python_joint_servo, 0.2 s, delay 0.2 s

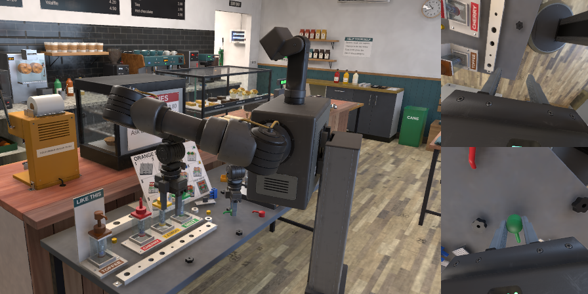R joints 72 54 -123 106 -45 -22 103, 369 -393 42, 1 0 -100, -53 85 -1, 30. L joints 105 15 -116 122 -64 1 -88, 418 120 274, 0 0 -100, -98 21 0, 53. Torso joints 911. Base. Camera -165 1132 856, 36 -89 -29, -92 -38 3
right.servo_j([1.257, 0.947, -2.148, 1.843, -0.788, -0.387, 1.804])
right.gripper.move(0.030)
left.servo_j([1.838, 0.260, -2.025, 2.130, -1.116, 0.021, -1.539])
left.gripper.move(0.053)
torso.move(0.911)
base.move(0.000, 0.000, 0.000)

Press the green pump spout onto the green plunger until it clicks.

right.servo_j([1.444, 0.891, -2.142, 1.913, -0.949, -0.292, 1.446])
right.gripper.move(0.017)
